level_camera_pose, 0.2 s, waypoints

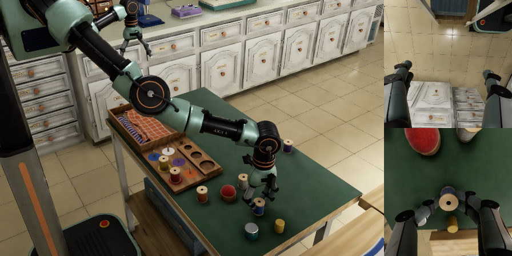R 180 782 760, 0 100 0, 84 0 54, 24, tips 0 -21 145, 12 20 146, -12 21 147. L -284 665 1605, 0 100 0, -84 0 -54, 126, tips 0 75 145, 12 -74 147, -12 -74 146. Base. Camera 827, -1 56 83, 100 2 0
R545695440500600500584500554024t500500500i500500500m500500500 L429666651500600500416500446126t500500500i500500500m500500500 B500500500

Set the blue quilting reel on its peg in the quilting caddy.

R545690440500600500584500554009t500512496i500492497m500490497
